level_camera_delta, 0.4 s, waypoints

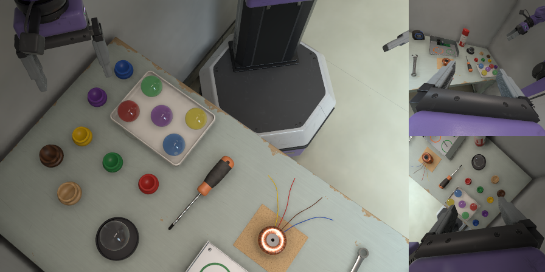R -210 649 313, 8 93 -36, -97 -1 -24, 94. L 330 664 320, -88 27 -39, -45 -26 85, 94. Camera 971, 0 95 31, 100 0 0

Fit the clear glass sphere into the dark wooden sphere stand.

R500606500 L500606499
